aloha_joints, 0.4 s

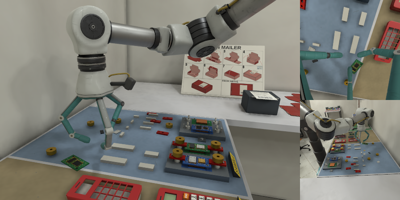R joints 48 27 -56 84 -128 98 151, 525 -92 26, -2 -2 -100, 30 95 -3, 48, tips 0 -30 167, 26 15 167, -26 15 168. Torso joints 493. Base. Camera 308 315 298, 21 -93 -30, -97 -22 2
[0.845, 0.476, -0.970, 1.464, -2.233, 1.711, 2.628, 0.27, 0.000, -0.030, 0.167, 0.026, 0.015, 0.167, -0.026, 0.015, 0.168, 0.493, 0.000, 0.000, 0.000]

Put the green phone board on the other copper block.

[0.903, 0.315, -0.971, 1.195, -2.291, 1.629, 2.604, 0.27, 0.000, -0.031, 0.167, 0.026, 0.015, 0.167, -0.026, 0.015, 0.168, 0.493, 0.000, 0.000, 0.000]
